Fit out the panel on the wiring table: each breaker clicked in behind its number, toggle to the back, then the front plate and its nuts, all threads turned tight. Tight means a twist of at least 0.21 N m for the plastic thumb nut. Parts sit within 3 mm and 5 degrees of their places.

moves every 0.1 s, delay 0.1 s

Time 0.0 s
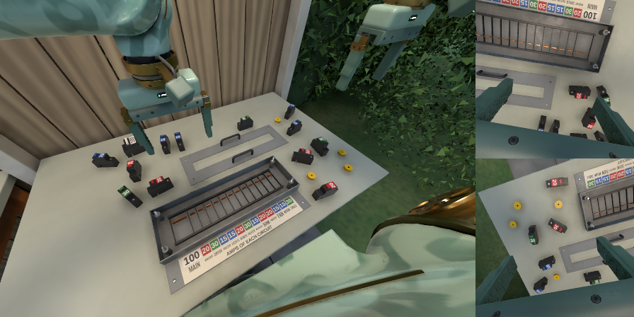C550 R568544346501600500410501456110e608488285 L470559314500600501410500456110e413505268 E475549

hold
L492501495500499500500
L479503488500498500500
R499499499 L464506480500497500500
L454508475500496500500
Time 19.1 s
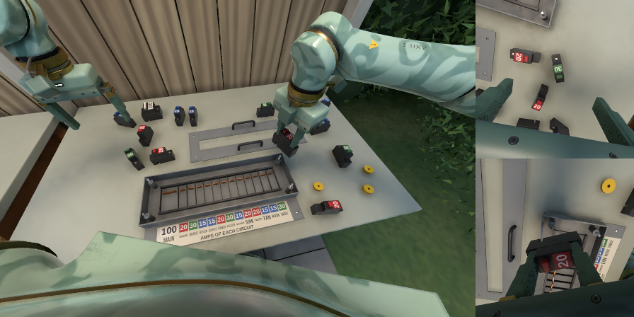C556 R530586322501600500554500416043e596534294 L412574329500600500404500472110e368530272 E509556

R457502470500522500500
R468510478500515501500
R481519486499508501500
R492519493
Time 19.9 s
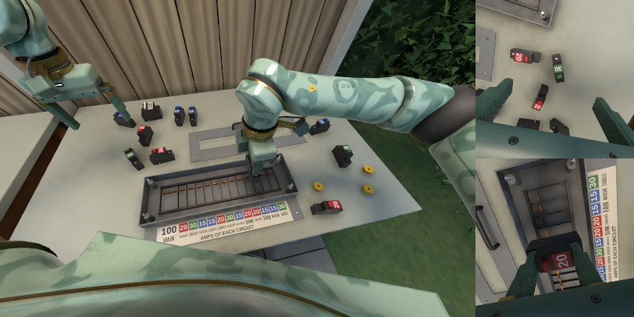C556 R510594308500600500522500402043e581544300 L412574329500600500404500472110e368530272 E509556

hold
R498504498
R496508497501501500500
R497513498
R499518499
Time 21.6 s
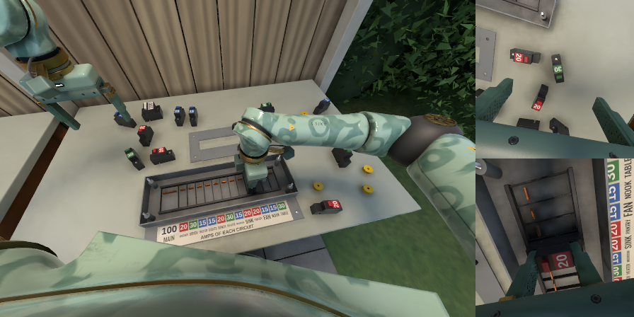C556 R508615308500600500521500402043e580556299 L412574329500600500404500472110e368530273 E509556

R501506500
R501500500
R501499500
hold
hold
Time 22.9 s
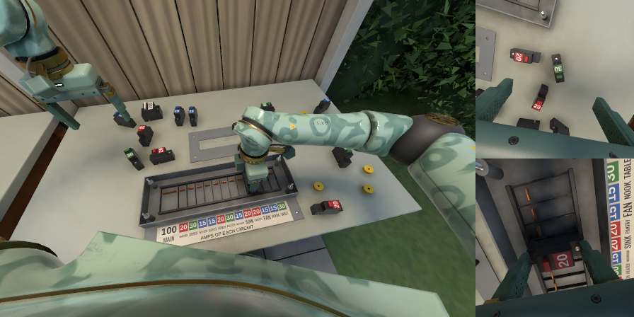C556 R509613308500600500521500402066e580556298 L412574329500600500404500472110e368530272 E509556

R511462502500501500500
R522460506500502500500
R538475511500502500500
R550492515500502500500
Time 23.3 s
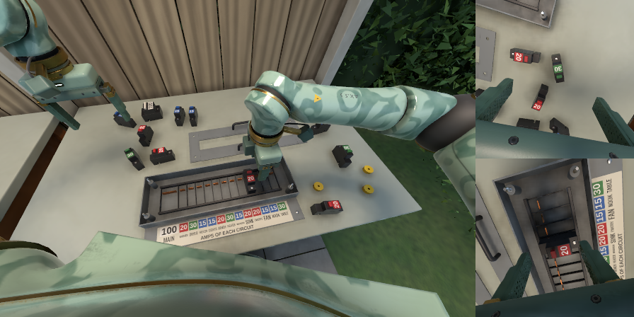C556 R516598310500600501519501402066e585546299 L412574329500600500404500472110e368530272 E509556

R555502516500503500500
R555505516500503500500
R555507516500503500500
R555507516500504500500
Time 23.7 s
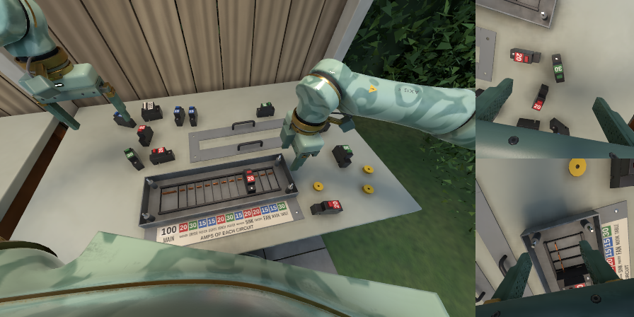C556 R539599318499600501515501401066e604544289 L412574329500600500404500472110e368530272 E509556

R556506517500504499500
R555506517500503499500
R555506517500503500500
R555506516500503500500
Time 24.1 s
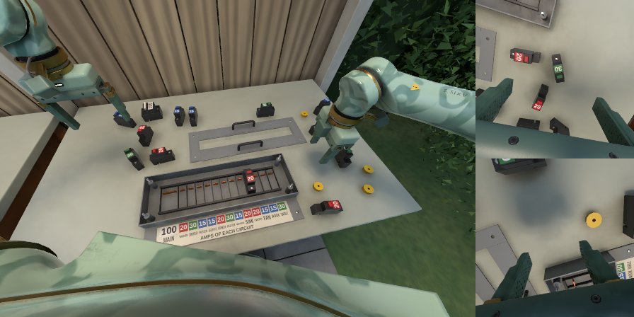C556 R564602325500600500510500401066e617544278 L412574329500600500404500472110e368530272 E509556

R553505515501503499500
R549505515501502499500
R540504512500502499500
R529503508
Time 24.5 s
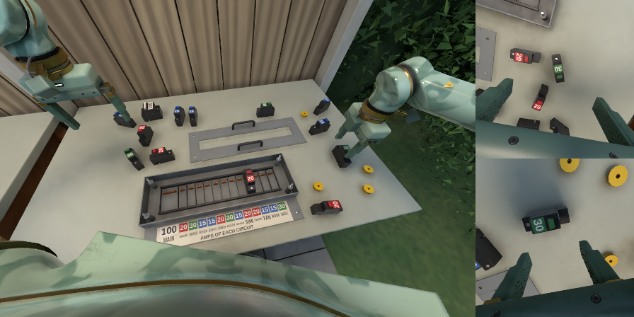C556 R586604332500600500506500400066e623543271 L412574329500600500404500472110e368530272 E509556

R515501505
hold
hold
hold
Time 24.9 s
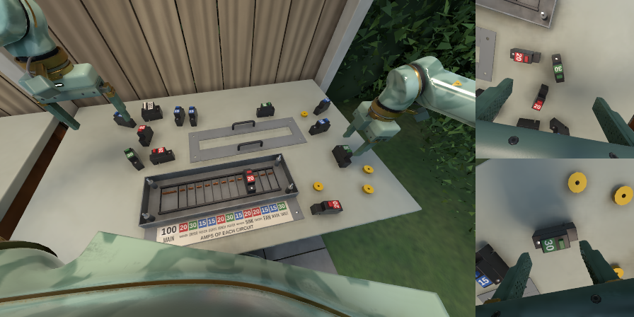C556 R592605334500600500506500400066e624543270 L412574329500600500404500472110e368530272 E509556

hold
hold
R502511499
R503523499
R502526499
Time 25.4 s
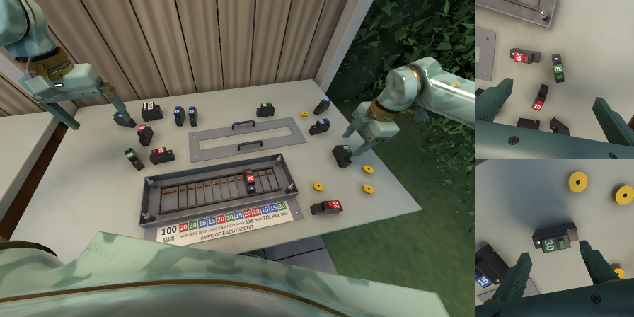C556 R592607334500600500506500400066e624544270 L412574329500600500404500472110e368530272 E509556

R501521499
R500511499501500500500
R500503500
hold
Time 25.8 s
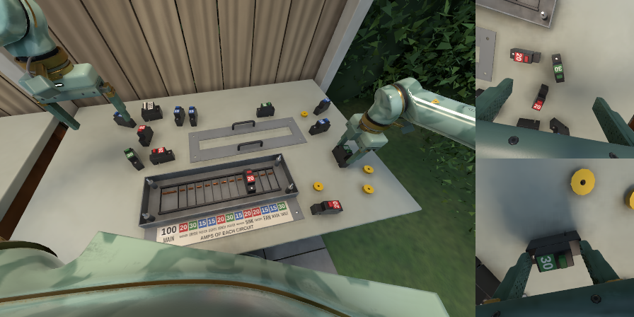C556 R592616334500600500506500400066e623549269 L412574329500600500404500472110e368530272 E509556

R500499500500500500465
hold
hold
R500500499
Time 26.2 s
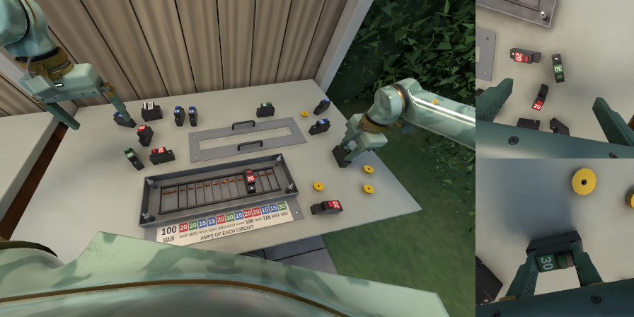C556 R592616334500600500506500400043e623549269 L412574329500600500404500472110e368530272 E509556

hold
hold
R500484499
R500467499
R500455500500498500500
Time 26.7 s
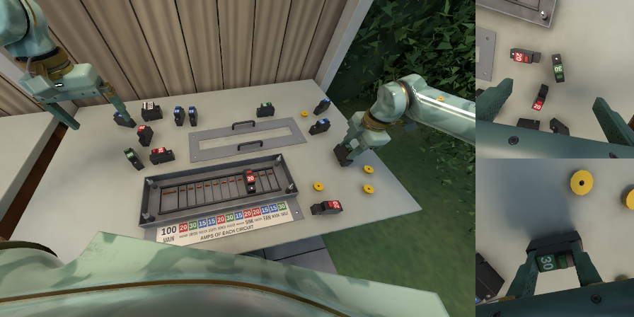C557 R592611334500600501506501400043e623548269 L412574329500600500404500472110e368530272 E509556

R499452499500495500500
R495457498500485500500
R489466496500475500500
R480477493500466500500e497482504
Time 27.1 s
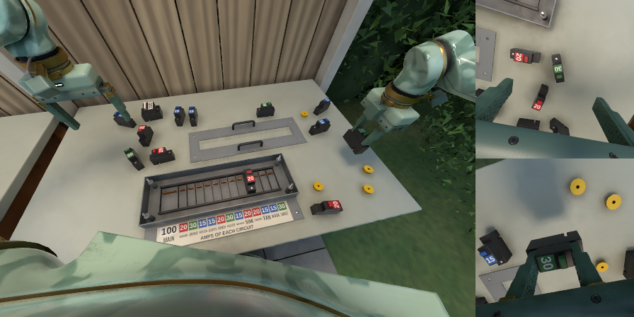C556 R591593333500600501522501403043e625538269 L412574329500600500404500472110e368530272 E509556

R471487490500460500500
R468493489500457500500
R469498490500456500500
R471500490500456500500
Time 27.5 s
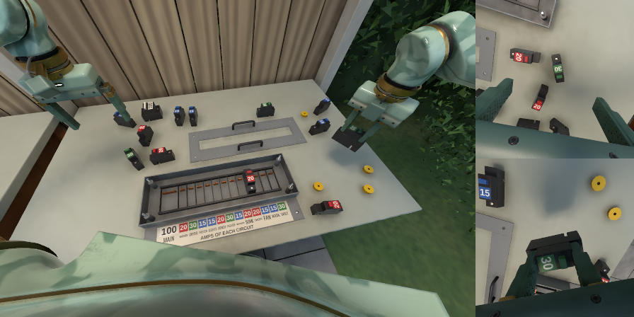C556 R579587329500600501575501433043e623532271 L412574329500600500404500472110e368530272 E509556

R472499490500457500500
R473499491500456500500
R473499491500456500500
R473499491500456500500
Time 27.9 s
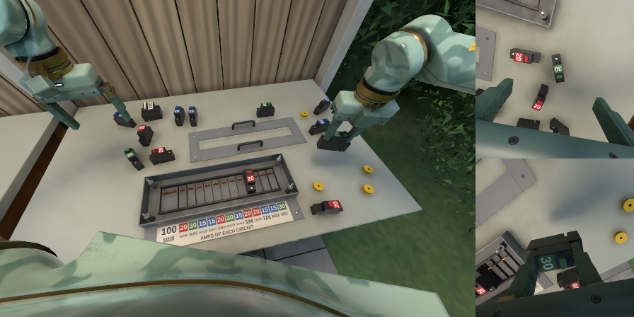C556 R567588325500600500600500495043e620530274 L412574329500600500404500472110e368530272 E509556

R474500491500457500500
R474500491500457500500
R473499491500457500500
R471499490500456500500
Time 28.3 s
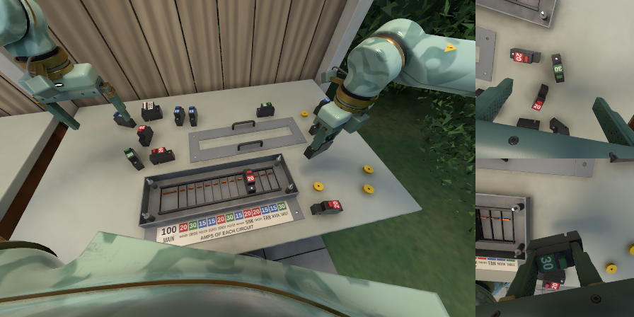C556 R555588321500600500582500558043e615528279 L412574329500600500404500472110e368530272 E509556

R471499489500456500500
R470499490500457500500
R468499489500458500500
R466500488500460500500
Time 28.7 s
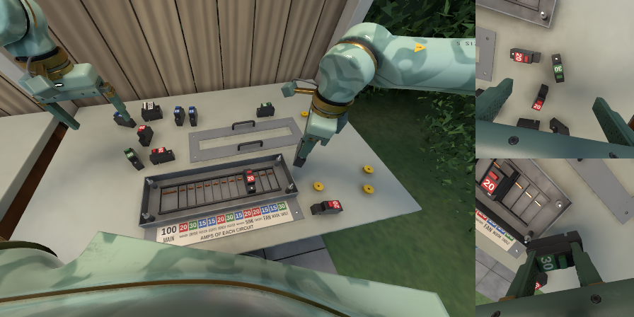C556 R542587317500600500528500596043e608525285 L412574329500600500404500472110e368530272 E509556

R467502489500464500500
R475510491499475500500
R484517495499486500500
R493517498500494501500
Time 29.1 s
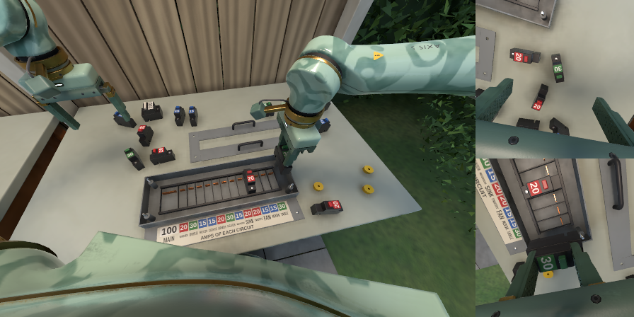C556 R529591312501600499482501598043e598523292 L412574329500600500404500472110e368530272 E509556

R499513499
R501506499
R500501499
hold
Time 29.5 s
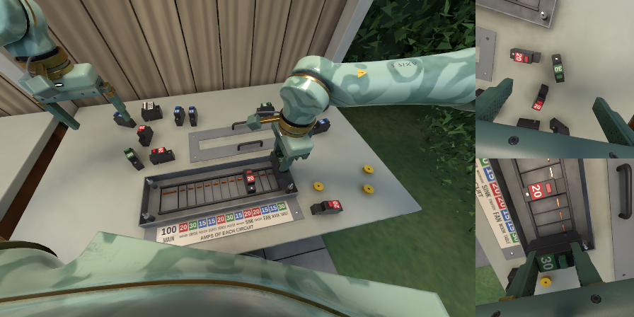C556 R528595312500600499479501598043e597527293 L412574329500600500404500472110e368530272 E509556

hold
R500510500500500499500
R501521499499499499500
R501526499
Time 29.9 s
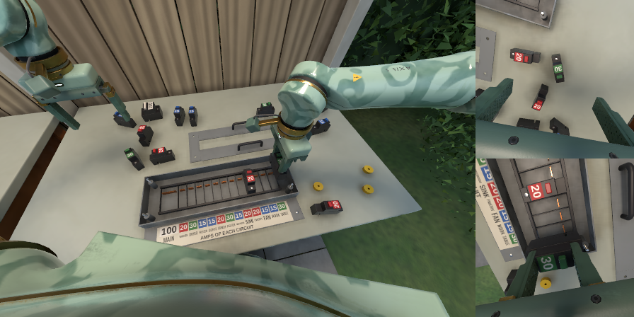C556 R528599312501600499479501598043e596528294 L412574329500600500404500472110e368530272 E509556

R500525500
R500522500
R500518499
R500514499
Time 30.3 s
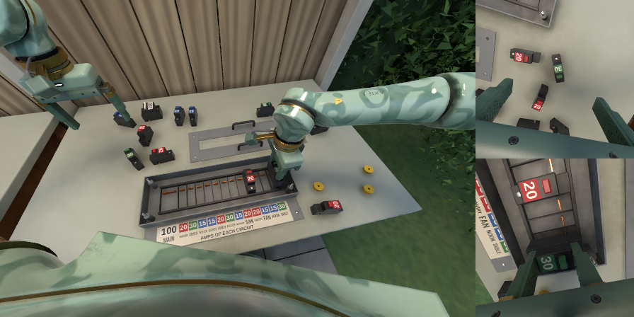C556 R528609312501600498478502598043e595534295 L412574329500600500404500472110e368530272 E509556

R501511499
R501511500
R500512499
R500510499
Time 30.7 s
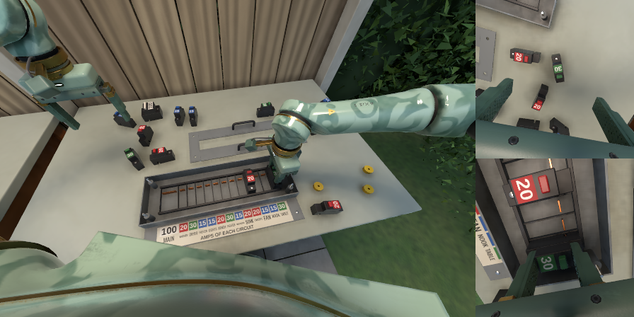C556 R528615312501600498479502598043e595538295 L412574329500600500404500472110e368530272 E509556

R501511499
hold
R501510499
R501505499
R501500499
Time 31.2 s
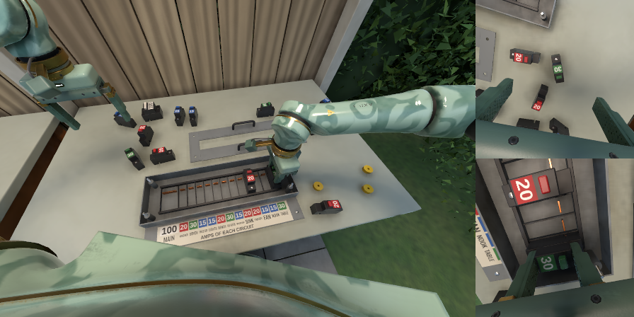C556 R528615312501600499478501598043e595538296 L412574329500600500404500472110e368530273 E509556

R501498499
hold
hold
R500499499500500500500
hold
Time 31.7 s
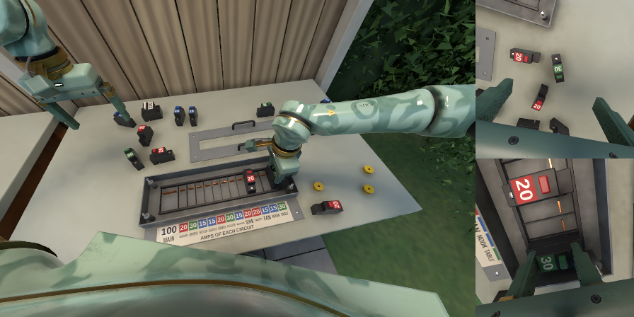C556 R528615312501600499479501598043e595538295 L412574329500600500404500472110e368530272 E509556

hold
hold
R500499499500500500523
hold
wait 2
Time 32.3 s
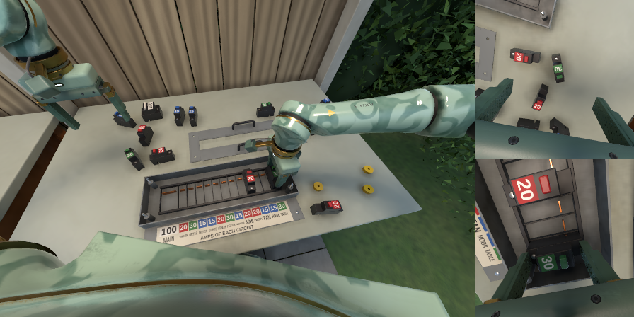C556 R528615312501600499478501598066e595538295 L412574329500600500404500472110e368530272 E509556

R501494500 L503502504500503500495
R501478500500501500500 L510508514500509500500
R504461499500504500500 L518514525500517500493
R512449498500509500500 L525520535500527500500
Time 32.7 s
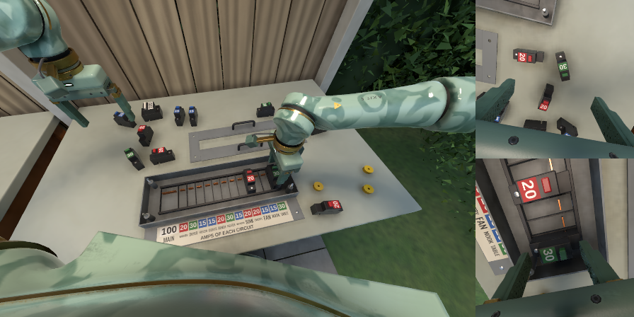C556 R528608312501600499480501598066e596535295 L415576333500600499402500482098e369530275 E509556

R525449495500513500500 L529522540500536499493
R541459492499517500500 L530523541501541499500
R554472490499520500500 L529522540501543499493
R561481490500522500500 L528521539501544499500
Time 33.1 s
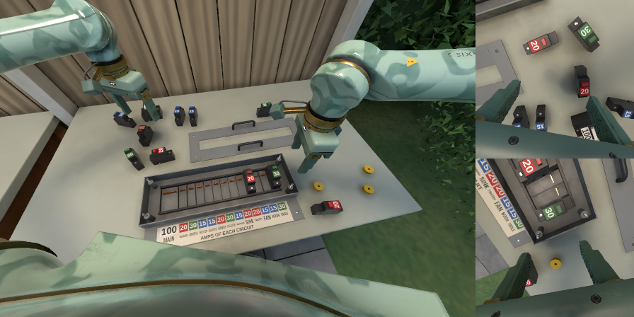C556 R542588310500600499502501600066e606524286 L427586350500600499407500536084e380530292 E509556

R563486489500523500500 L528521538501544499493
R563488489500524500500 L528522539501543499500
R564489489500524499500 L528523541501542499493
R564490489500523499500 L529523541502539500500
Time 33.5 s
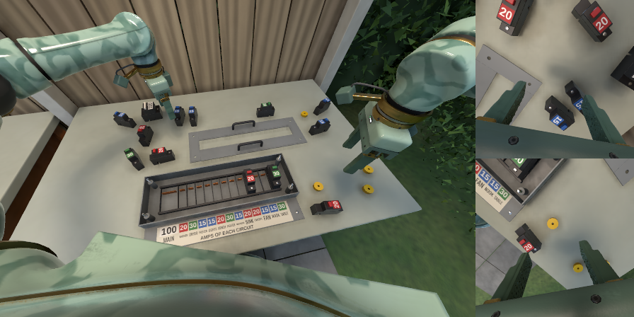C556 R569582306500600500536500593066e625523265 L439596368500600498448501585070e395537307 E509556

R564489489500522499500 L527521538502532500496
R564489489500520499500 L522517530501523500500
R561489490500517499500 L515511521501514500500
R553491490500513499500 L507505511
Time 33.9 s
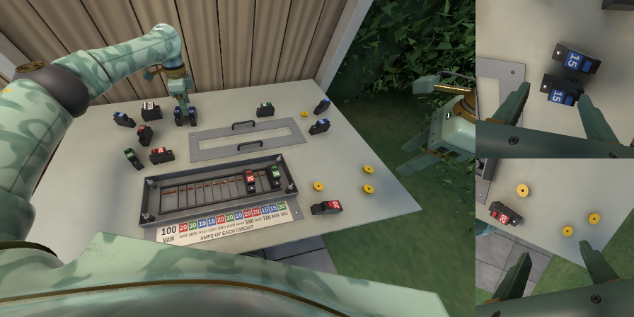C556 R597577301500600500563500578066e635527242 L450604382500600499488501599066e416545317 E509556

R539493492500508499500
R520496496499504499500
R506499499
hold
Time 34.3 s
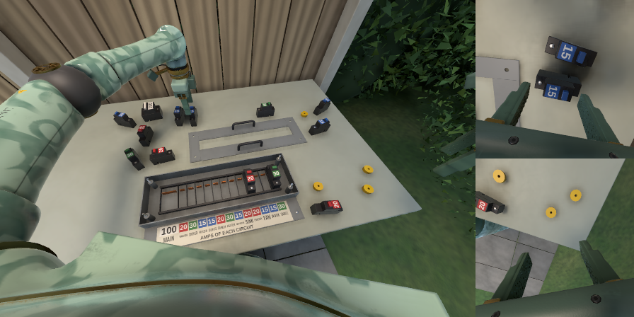C556 R610575299500600500571500571066e637530233 L451605384500600500491500600066e420546318 E509556

hold
hold
hold
L499499499
hold
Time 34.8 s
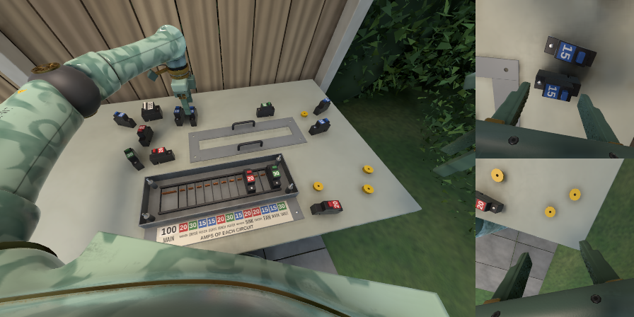C556 R610575299500600500571500571066e637530233 L451605384500600500490500600066e420546318 E509556

L499499499
hold
hold
L503509503500500499500
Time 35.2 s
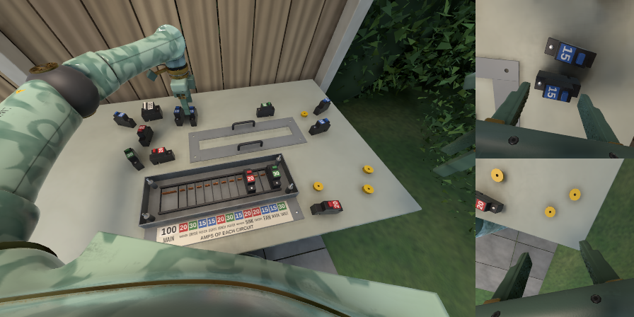C556 R610575299500600500571500571066e637530233 L450605384500600500490500600066e420546318 E509556

L504519505
L503521504
L501517501
L501509500
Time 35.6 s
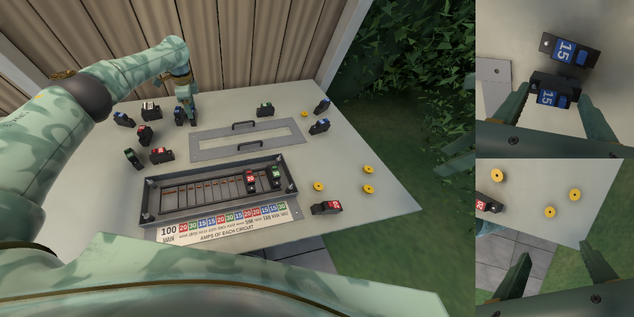C557 R610575299500600500571500571066e637530233 L452613385500600500490500600066e424550318 E509556

L500503499
hold
L499500500500500500465
hold
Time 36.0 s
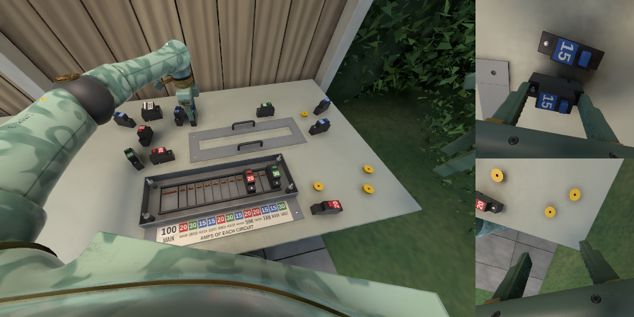C556 R610575299500600500571500571066e637530233 L452614385500600500490500600066e424551318 E509556

hold
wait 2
L500499499
hold
hold
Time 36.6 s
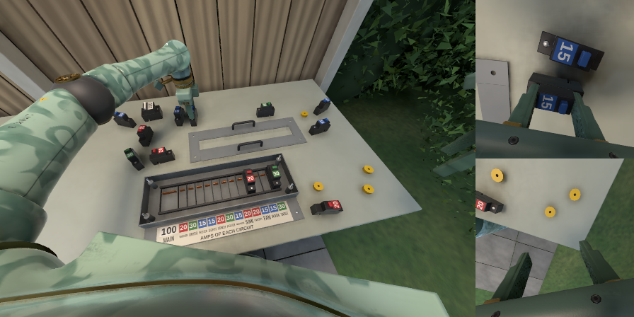C556 R610575299500600500571500571066e637530233 L452614385500600500490500600043e425551318 E509556

L500484500
L500468500e494481502
L500454499
L502448496
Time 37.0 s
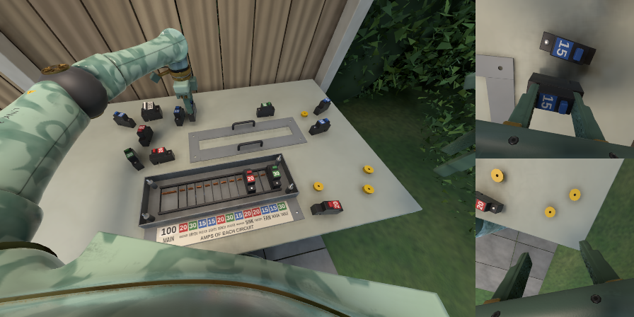C556 R610575299500600500571500571066e637530233 L452605385500600500490500600043e423547319 E509556

L509454483500499500500
L517466467
L522482455499498500500
L526493449
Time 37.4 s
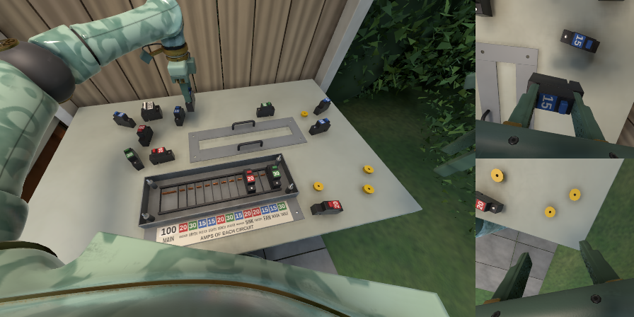C556 R610575299500600500571500571066e637530233 L457588376500600501489499599043e415537317 E509556

L528499447499498499500
L527499447499498499500
L527499446499498500500
L528499447499498500500
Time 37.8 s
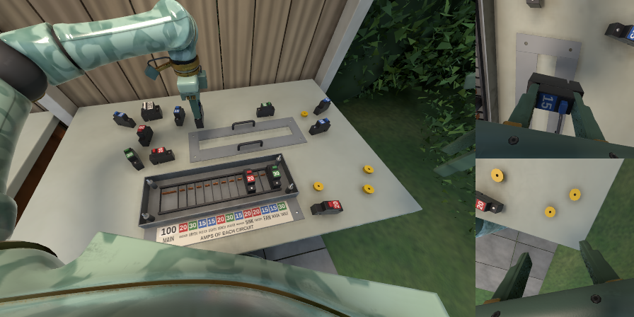C556 R610575299500600500571500571066e637530233 L469587353501600501486499599043e407534314 E509556

L528500447499497499500
L528499446499497499500
L528499446
L528499447499498500500
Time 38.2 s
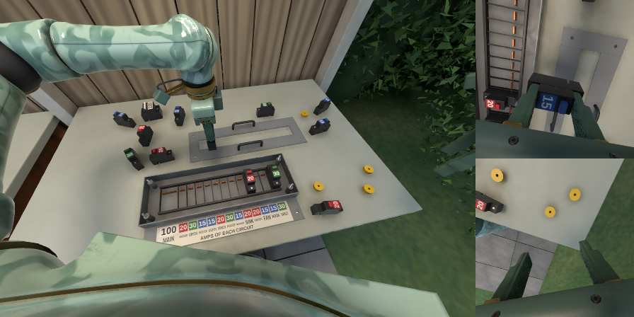C556 R610575299500600500571500571066e637530233 L481587330501600501482500598043e408531314 E509556

L528499448
L526501451499499499500
L520509461499499499500
L512517475
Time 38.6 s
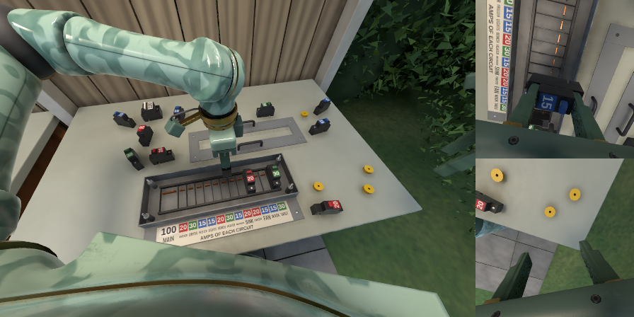C556 R610575299500600500571500571066e637530233 L492588309501600500480500598043e418526317 E509556

L506518488
L502513496
L500507499
hold
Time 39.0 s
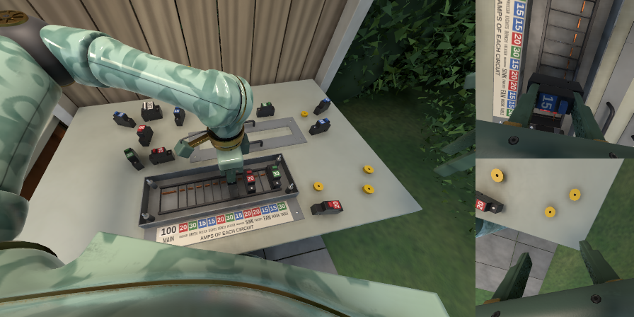C556 R610575299500600500571500571066e637530233 L495595304501600499480501598043e423530319 E509556

hold
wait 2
L503500502501499500500
L505502504501498500500
L503508503
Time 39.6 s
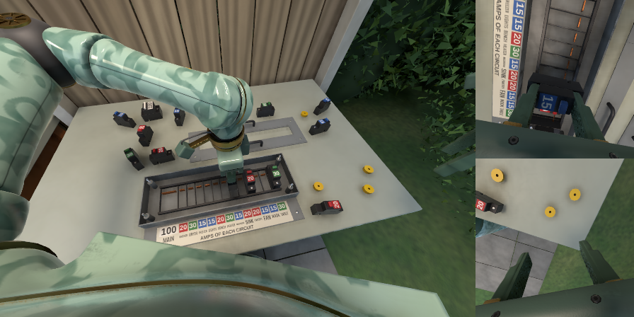C556 R610575299500600500571500571066e637530233 L495596305501600500479500598043e424530319 E509556

L501515501
L500521500
L500524500
L500522499
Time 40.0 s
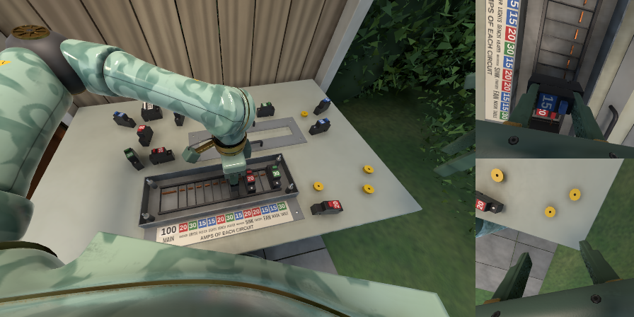C556 R610575299500600500571500571066e637530233 L496602306501600500478500598043e425535320 E509556

L500517499
L499513500
L499512500
L500511499
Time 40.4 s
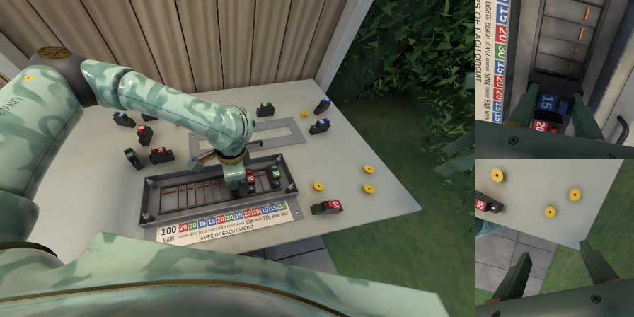C556 R610575299500600500571500571066e637530233 L496610306501600500478500598043e425541320 E509556

L500511499
L500509500
L500511500
hold
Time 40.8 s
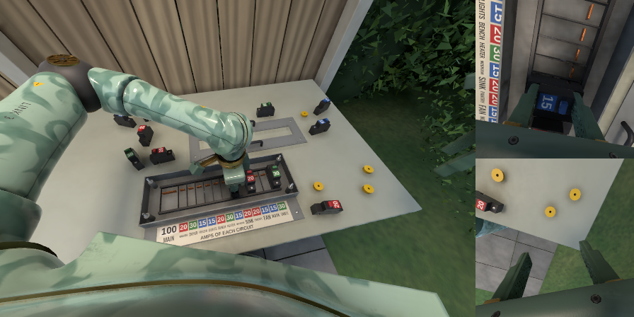C556 R610575299500600500571500571066e637530233 L496614306501600500478500598043e426544320 E509556

L500509500
L500504500
L500498500
L500497500
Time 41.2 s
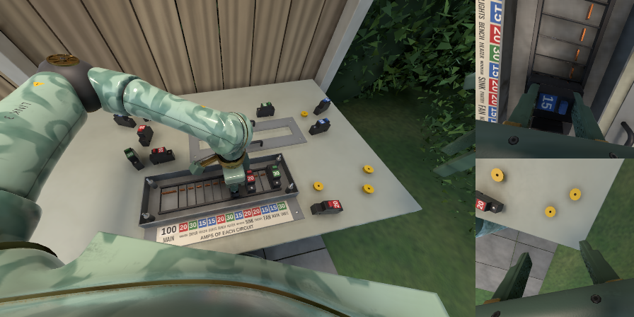C556 R610575299500600500571500571066e637530233 L496614306501600500478500598043e426544320 E509556

hold
hold
hold
L500499500
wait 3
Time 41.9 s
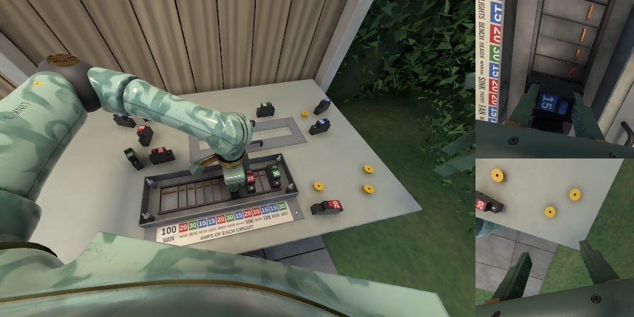C556 R610575299500600500571500571066e637530233 L496614306501600500478500598043e426543320 E509556

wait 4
L500499500500500500523
L500500500
hold
hold
